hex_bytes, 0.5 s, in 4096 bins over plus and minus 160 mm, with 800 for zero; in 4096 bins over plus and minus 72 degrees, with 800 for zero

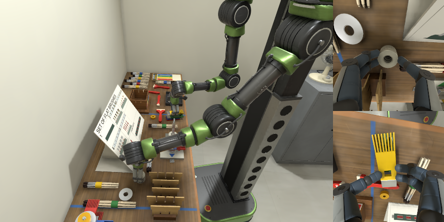R 75 754 1028, 0 100 0, 22 0 -97, 25, tips 0 -21 129, 12 21 131, -12 21 131. L -94 768 549, 0 100 0, 7 0 100, 38, tips 0 28 145, 12 -27 147, -12 -27 146. Base. Camera 808, 2 59 81, 100 -4 0

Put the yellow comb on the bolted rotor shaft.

671C9F2EC7E97EB4D9EAC800800800800800800800800800800800800800800800D06800800800800800800800800800800800800
